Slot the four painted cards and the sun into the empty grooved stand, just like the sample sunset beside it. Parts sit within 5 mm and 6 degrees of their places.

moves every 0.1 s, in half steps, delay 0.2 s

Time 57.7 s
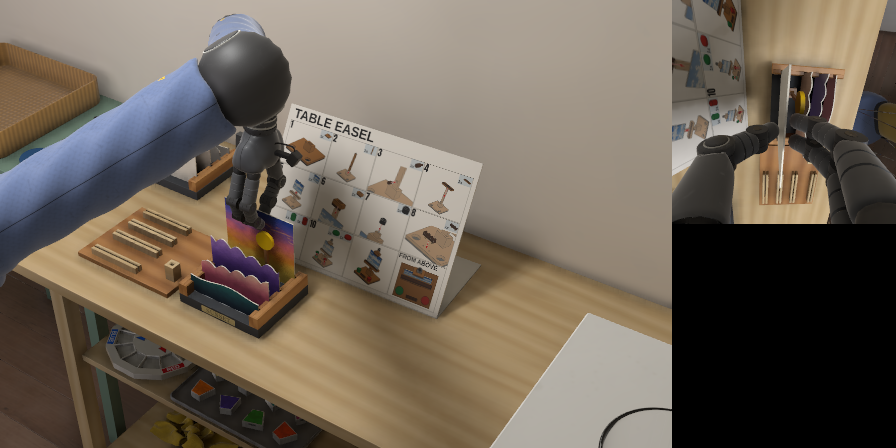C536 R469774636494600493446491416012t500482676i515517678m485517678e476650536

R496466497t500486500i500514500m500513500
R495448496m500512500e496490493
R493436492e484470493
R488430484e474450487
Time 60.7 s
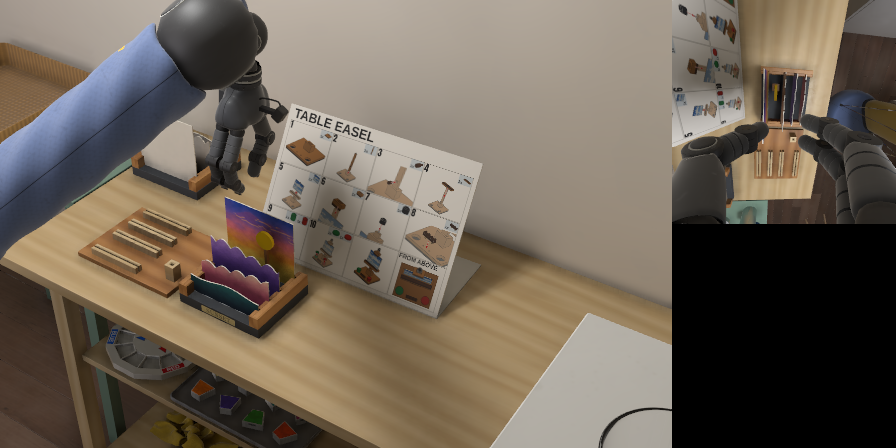C536 R464747629494600493446491416040t500468676i515531678m485531678e467631526

done
